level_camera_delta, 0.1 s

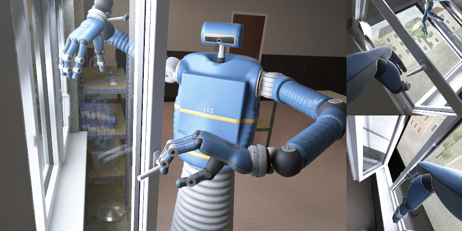R -348 249 1240, 0 100 0, -43 0 -90, 154, tips 26 -17 196, 37 167 199, 7 168 200, -22 168 194. L 35 436 750, -74 67 3, 66 74 -13, 46, tips 26 -39 198, 37 -110 200, 7 -111 200, -22 -112 194. Camera 1881, 2 33 94, 100 -7 0

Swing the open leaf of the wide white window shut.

R500500500t500500500 L487502506500514513501t500500500i500500501m500500500r500500500
